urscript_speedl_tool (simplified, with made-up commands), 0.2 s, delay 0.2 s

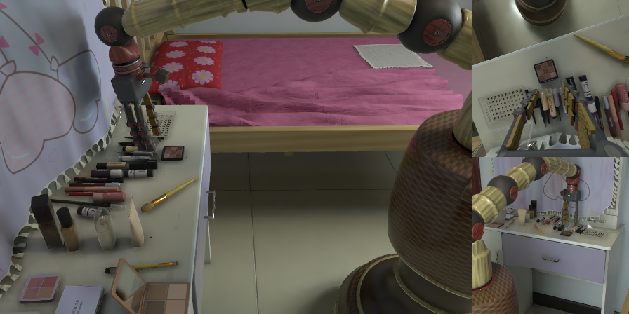R -215 548 831, 14 99 1, -24 5 -97, 53. Camera 607, 0 59 80, 100 0 0

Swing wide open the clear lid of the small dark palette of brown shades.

speedl(in_tool([-0.002, -0.003, -0.005, 0.02, 0.01, 0.01]), a=5)
rq_move(167)
